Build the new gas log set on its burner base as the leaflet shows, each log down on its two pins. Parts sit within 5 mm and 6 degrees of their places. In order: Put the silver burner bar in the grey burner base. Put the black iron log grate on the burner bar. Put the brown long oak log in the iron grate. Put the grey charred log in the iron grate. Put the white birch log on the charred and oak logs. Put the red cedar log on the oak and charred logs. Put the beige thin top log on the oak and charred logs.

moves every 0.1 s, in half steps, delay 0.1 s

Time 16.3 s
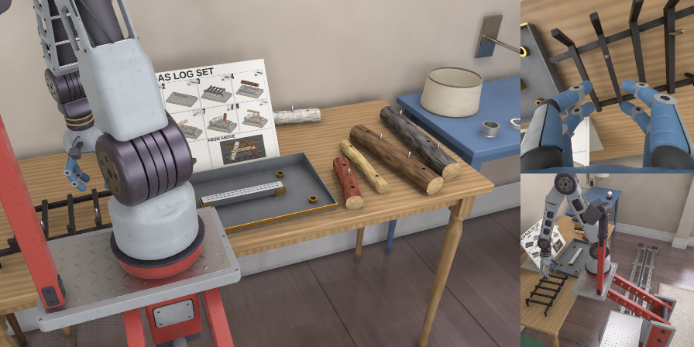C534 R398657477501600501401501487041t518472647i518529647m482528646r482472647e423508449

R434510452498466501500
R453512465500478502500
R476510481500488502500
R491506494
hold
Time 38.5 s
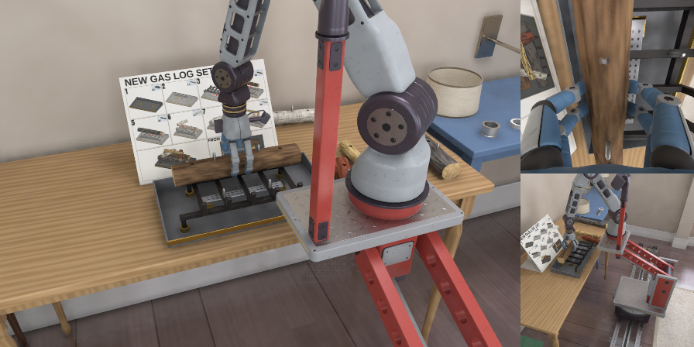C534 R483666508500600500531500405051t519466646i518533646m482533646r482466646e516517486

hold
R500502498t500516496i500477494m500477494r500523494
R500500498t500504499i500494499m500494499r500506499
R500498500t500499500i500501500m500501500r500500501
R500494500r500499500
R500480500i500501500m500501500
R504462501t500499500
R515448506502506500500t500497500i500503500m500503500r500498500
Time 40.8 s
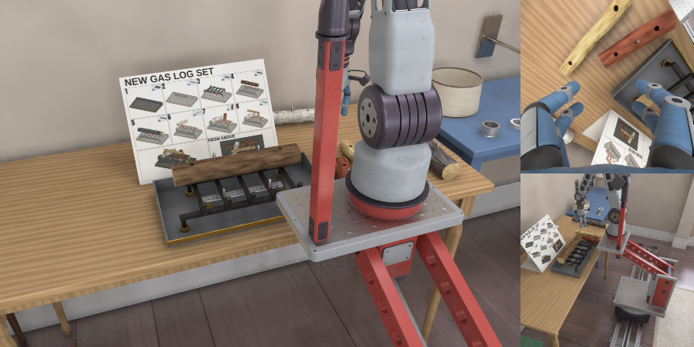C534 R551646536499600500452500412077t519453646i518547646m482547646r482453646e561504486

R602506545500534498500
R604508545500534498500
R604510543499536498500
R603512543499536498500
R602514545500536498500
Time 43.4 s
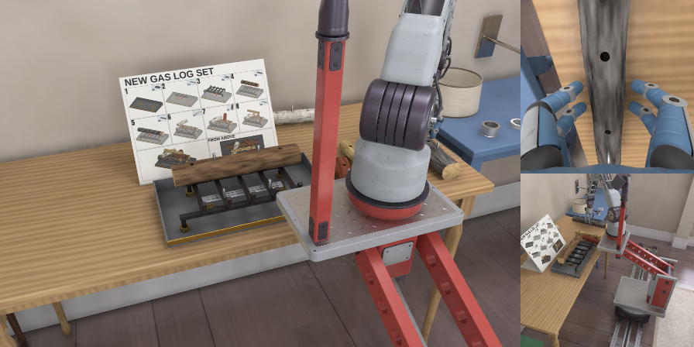C534 R620679564500600500403500476068t519458646i518542646m482542646r482458647e601533524

hold
R500502500
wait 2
Rt500502500i500498500m500498500r500502500
Rt500506500i500495500m500494500r500505500
Rt500509500i500491500m500491500r500509500
Rt500511500i500489500m500489500r500511500
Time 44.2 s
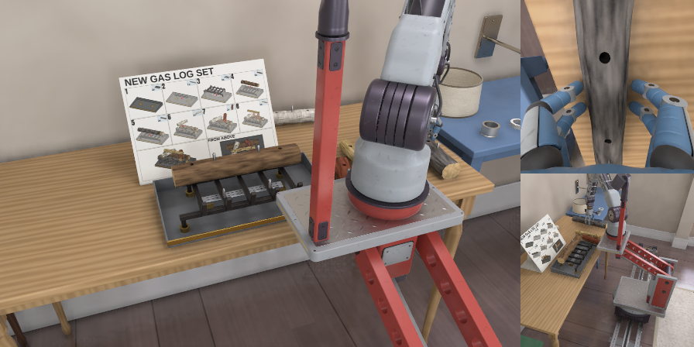C534 R620681564500600500403500476066t519459646i518541646m482541646r482459647e601535525

Rt500502500i500496500m500496500r500504500
Rt500510498i500486497m500486497r500514497
Rt500519495i500473492m500472492r500528492
Rt500526493i500465488m500464488r500536488
R500496500t500525493r500535488
R500482500
R496460499m500466488
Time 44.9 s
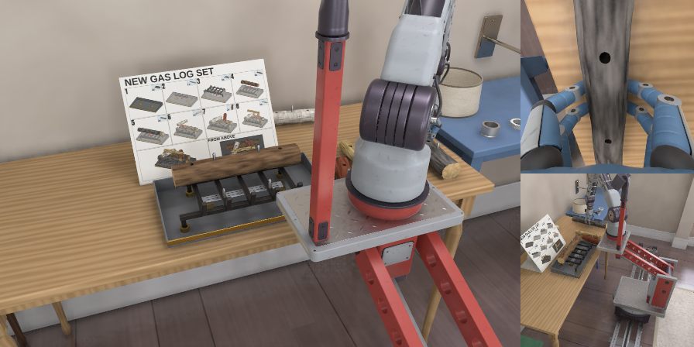C534 R620681564500600500403500476051t519466646i518533646m482533646r482466646e601535525

R486432497500504500500
R470412494500508500500
R449408489500514500500
R431418480500520500500
R420432475500524500500
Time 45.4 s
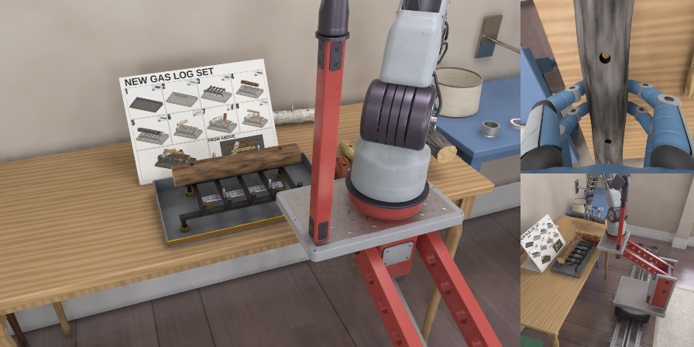C534 R614664563500600500402500482051t519466646i518533646m482533646r482466646e593522515

R412442471500526500500
R405452467498528500500
R402460462498528501500
R403468461500528502500
R404472457500530502500
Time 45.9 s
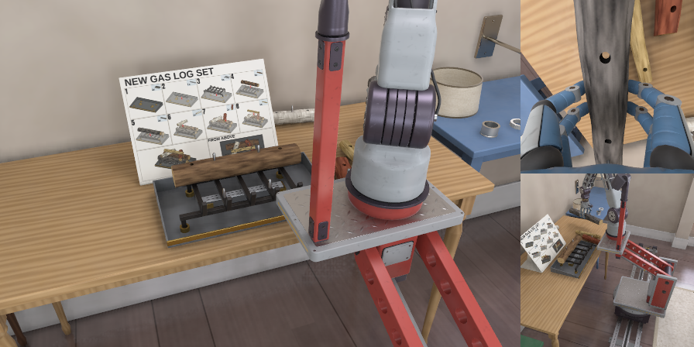C534 R590650554501600500400501507051t519466646i518533646m482533646r482466646e577510501

R402476454500530502500
R403480452500530500500
R403484450500530500500
R404486448500532502500
R405488445500532502500
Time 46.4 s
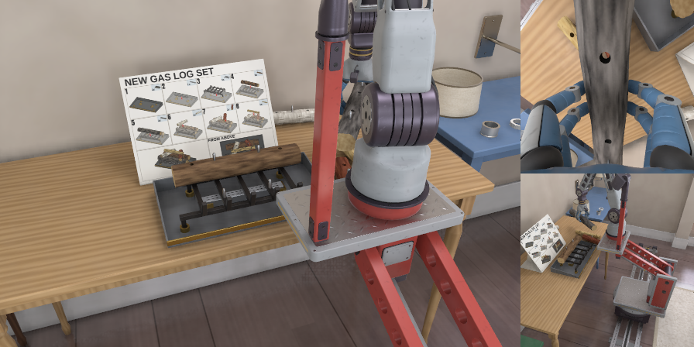C534 R563644542501600500406501535051t519466646i518533646m482533646r482466646e565504488

R405490443500530502500
R405492443500530502500
R408494441500532502500
R409496437500532502500
R409498437500530502500
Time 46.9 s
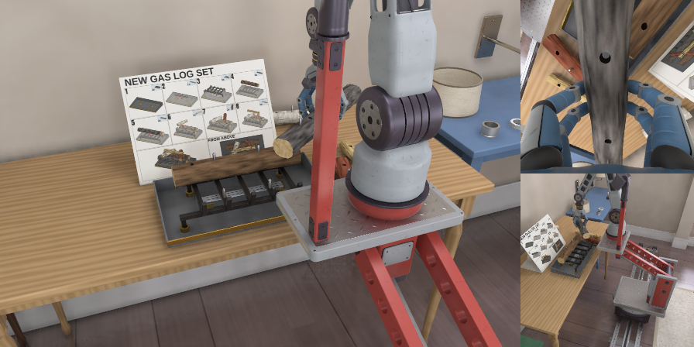C534 R538643526501600500421501561051t519466646i518533646m482533646r482466646e557502477

R412500434500530502500
R414504432500532502500
R415506431500532502500
R415508429500530502500
R418510427500530502500
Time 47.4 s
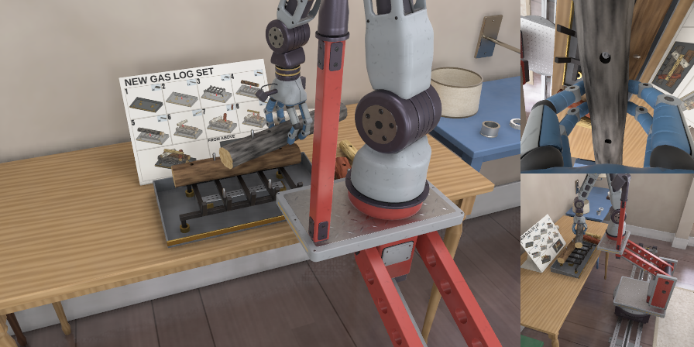C534 R514644508501600501442500581051t519466646i518533646m482533646r482466646e548501472

R420516426497530503500
R426526427497528503500
R436532434500524502500
R456538454500518502500
R476538473500510502500
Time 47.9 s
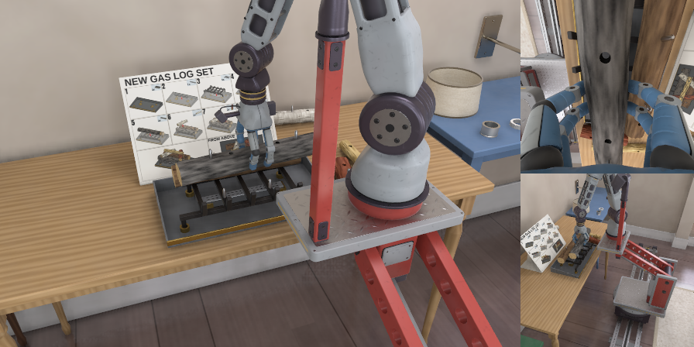C534 R494650488500600501465499594051t519466646i518533646m482533646r482466646e534505469

R490526491
R497508497
hold
R500498500
hold
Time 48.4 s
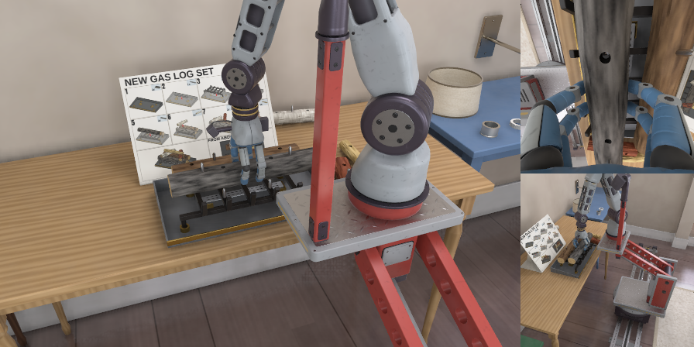C534 R491656485500600501469499595051t519466646i518533646m482533646r482466646e527507470

hold
hold
R500498502
R497502503498500500500
R497506503
R498508501
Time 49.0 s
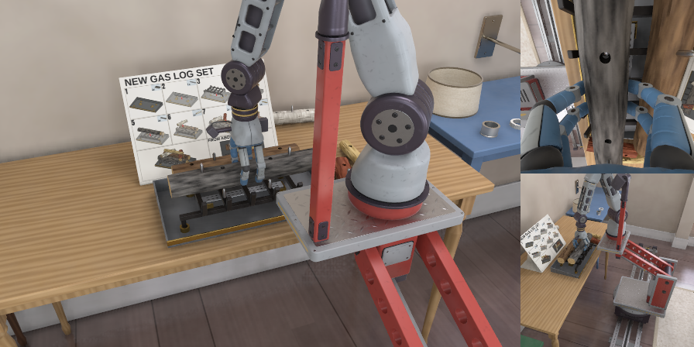C534 R490657485500600500469500595051t519466646i518533646m482533646r482466646e526508470

R500508500
R500508500
R500508500
R500506500
R500506500
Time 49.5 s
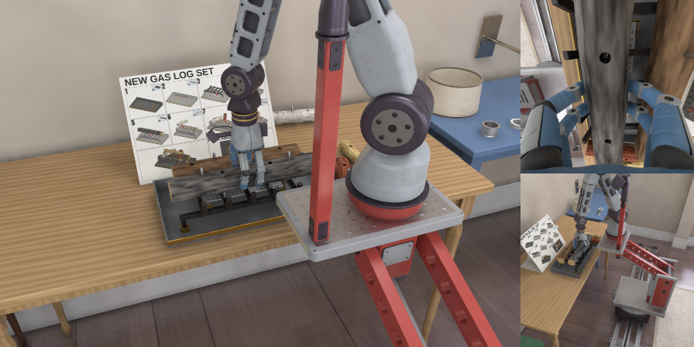C534 R490661486500600500469500595051t519466646i518533646m482533646r482466646e522510472

R500508500
R500508500
R502508500
R502508500
R500508500
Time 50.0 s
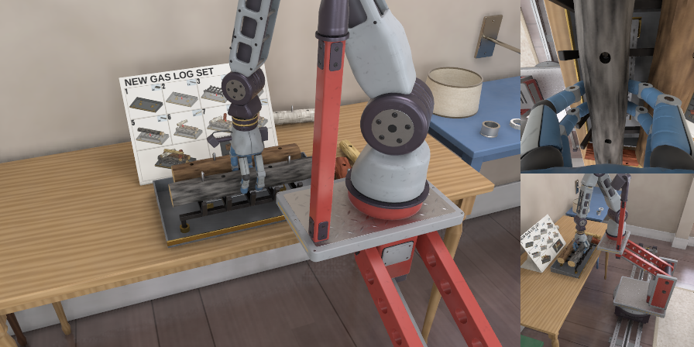C534 R490664486500600500469500595051t519466646i518533646m482533646r482466646e519512473

R500506500
R502506500
R502508500
R500506498
hold
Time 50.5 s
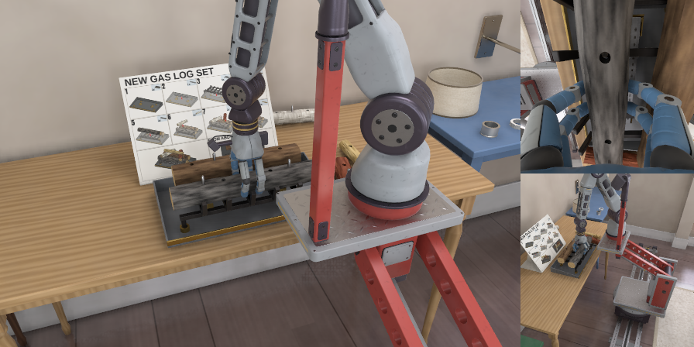C534 R490666486500600500469500595051t519466646i518533646m482533646r482466646e516513475

hold
R502504500t500517496i500476494m500475494r500525494
R502502500t500505499i500493499m500492499r500508499
R500500498t500499500i500501500m500501500r500500501
R500496498r500499500
R502480500t500499500
R501460502t500499500i500499500m500499500r500499499
R505434505t500497500i500502500m500502500r500497500
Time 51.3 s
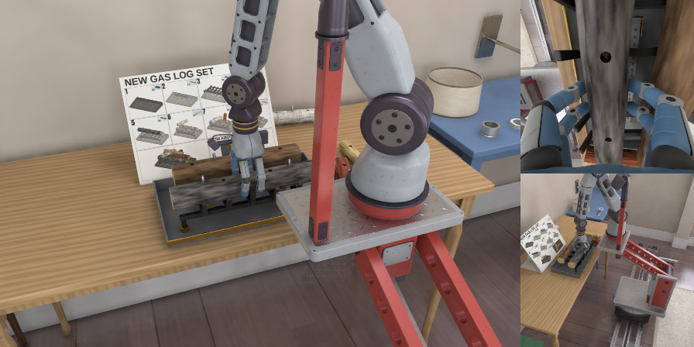C534 R490664486500600500469500595055t519464646i518536646m482536646r482464647e518512474

R511416515t500493500i500507500m500507500r500493500
R526414534500502500500
R538422553500504500500
R546434570500504500500
R549448581500504498500
